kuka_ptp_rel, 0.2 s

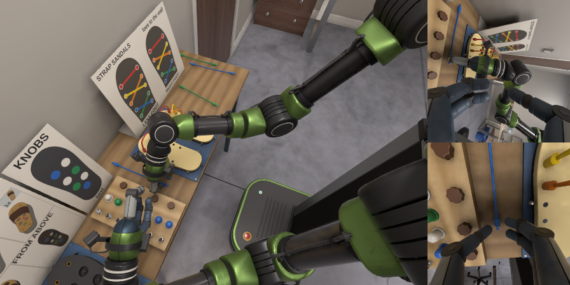R joints -36 30 75 32 -80 127, 537 178 858, 0 0 -100, 0 -100 0, 21, tips 0 -20 145, 12 18 146, -12 19 146. L joints 39 11 102 117 -100 118, 501 274 1063, 30 -89 -34, 10 -33 94, 27, tips 0 23 129, 12 -22 131, -12 -21 131. Torso joints 597. Base. Camera 303 363 1586, 16 -46 -87, -93 -37 3

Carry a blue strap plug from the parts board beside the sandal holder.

R: PTP_REL {A1 -0.03, A2 -0.22, A3 -1.43, A4 0.17, A5 1.41, A6 -0.88}
R: GRIP(21.1)
